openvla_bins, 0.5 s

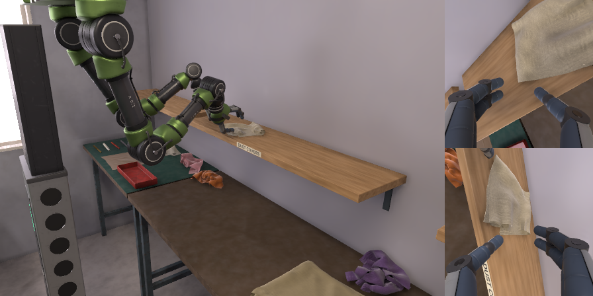R 56 -108 1486, 57 26 78, 49 -87 -6, 50, tips 0 -34 145, 12 33 147, -12 33 147. L -27 -150 1638, 47 60 65, -5 76 -65, 50, tips 0 34 146, 12 -33 147, -12 -33 147. Base. Camera 1607, 0 -94 -33

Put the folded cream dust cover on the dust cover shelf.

128 128 128 128 128 128 102 128 128 128 128 128 128 128 128 128 144 129 134 74 111 118 101 128 128 128 128 128 128 128 128 128 128 128 128
